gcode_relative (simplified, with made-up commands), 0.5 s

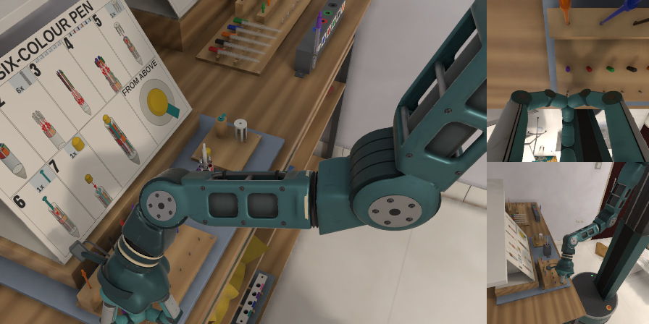R 438 175 49, 0 0 -100, -44 -90 0, 0, tips 0 -9 135, 7 4 136, -7 4 136. Base. Camera 146 419 760, 32 -61 -73, -89 -46 0

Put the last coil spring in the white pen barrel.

G91 G1 X15.1 Y-48.2 Z40.3 A0.0 B0.0 C0.0 S0.0
M100 (thumb) 0.0 0.7 -0.1
M100 (index) -1.5 -1.3 -1.5
M100 (middle) 2.3 -1.2 -1.5
